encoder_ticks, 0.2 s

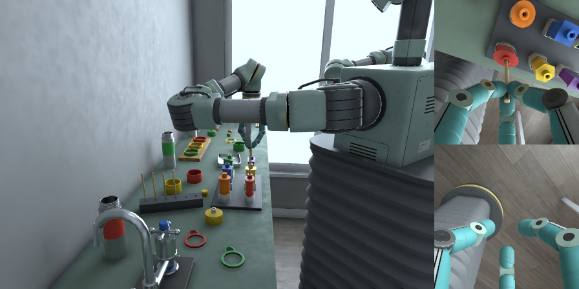R joints 114 52 -116 121 -108 92 -31, 416 -255 210, -1 0 -100, -38 -93 0, 31, tips 0 -24 147, 20 12 146, -20 12 146. L joints 82 41 -69 125 -137 135 44, 401 175 229, 1 0 -100, 98 20 1, 2, tips 0 9 146, 7 -4 146, -8 -4 146. Torso joints 410. Base. Camera -372 778 546, 81 -50 -31, -53 -85 -2
3349,2640,730,3427,823,3099,1698,31,0,-24,147,20,12,146,-20,12,146,2986,2516,1261,3470,489,3586,2549,2,0,9,146,7,-4,146,-8,-4,146,410,0,0,2048

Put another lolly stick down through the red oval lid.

3349,2640,730,3428,823,3099,1698,30,0,-24,147,20,12,146,-20,12,146,2936,2521,1244,3479,456,3548,2565,0,0,4,144,0,-1,142,-1,0,142,410,0,0,2048
